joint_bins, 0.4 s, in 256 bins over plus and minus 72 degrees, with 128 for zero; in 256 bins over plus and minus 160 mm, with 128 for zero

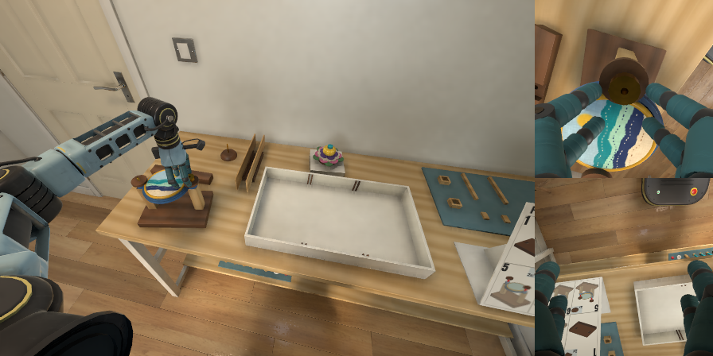R joints -32 83 61 131 -75 115 129, 308 -360 370, 0 0 -100, 0 100 0, 112, tips 19 -66 131, 19 66 131, -19 66 131, -19 -66 131. L joints 55 65 -55 81 -104 91 -135, 497 443 180, 0 0 -100, -83 -55 0, 39, tips 19 27 131, 19 -28 131, -19 -27 131, -19 27 131. Torso joints 779. Base. Head 20 46. Camera 129 28 681, 65 24 -72, 34 -94 0

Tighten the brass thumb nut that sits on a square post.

128 128 128 128 128 128 128 255 128 128 128 128 128 128 128 128 128 128 128 128 124 127 132 134 126 130 223 88 128 128 128 128 128 128 128 128 128 128 128 128 128 128 128 128 128 128
